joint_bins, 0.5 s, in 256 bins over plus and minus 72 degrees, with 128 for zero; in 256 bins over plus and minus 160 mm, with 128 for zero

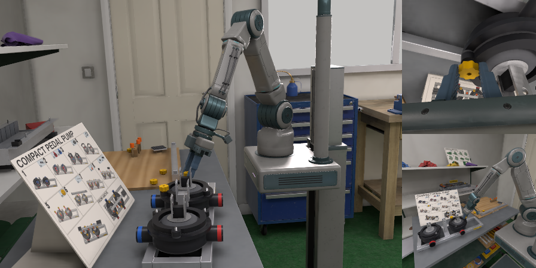R joints -38 20 11 125 -50 20 -107, 418 327 979, 40 15 -90, -35 94 0, 28. Torso joints 545. Base. Camera 434 1627 1399, -5 -97 -22, -100 6 -4

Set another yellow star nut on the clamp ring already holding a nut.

127 128 127 128 127 128 130 100 128 128 128 128
